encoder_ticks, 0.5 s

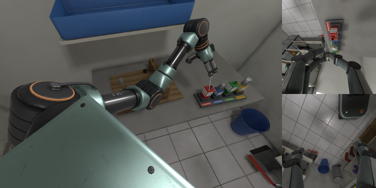R joints -6 77 124 76 -92 -57, 375 -404 183, 0 0 -100, 0 100 0, 126, tips 0 -75 146, 12 74 147, -12 74 147. L joints 49 -7 76 27 -102 -121, 671 61 265, 27 -53 -81, 75 64 -17, 10, tips 0 10 145, 12 -23 147, -12 -12 145. Torso joints 741. Base. Head 40 55. Camera 109 45 691, 44 37 -82, 64 -77 0
1978,2924,3457,2911,1001,1398,126,0,-75,146,12,74,147,-12,74,147,2601,1969,2909,2350,882,672,10,0,10,145,12,-23,147,-12,-12,145,741,0,0,2048,2502,2675

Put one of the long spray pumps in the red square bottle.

1980,2923,3458,2910,998,1399,126,0,-75,146,12,74,147,-12,74,147,2749,1869,2671,2124,939,379,0,0,2,142,12,-22,147,-12,-4,142,741,0,0,2048,2500,2675
